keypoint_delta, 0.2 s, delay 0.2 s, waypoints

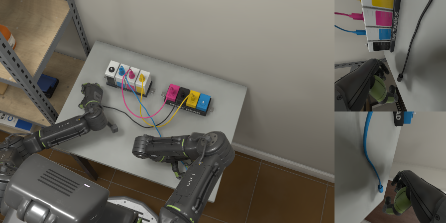R 106 1342 305, 47 59 -65, 81 0 59, 21, tips 17 22 107, 17 72 107, 7 43 74, -10 40 66, -21 39 60. L -309 1340 611, -68 67 31, -41 0 -91, 22, tips 17 -21 106, 17 -72 108, 7 -44 74, -10 -40 66, -22 -39 59. Base. Camera 1378, 1 93 38, 100 -1 0

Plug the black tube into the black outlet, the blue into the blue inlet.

R502515500505501504493501496t500505500i500495500m500500500r500500500l500500499 L500516500503500506497500493t500495500i500505500m500500500r500499499l500500500 B500500500
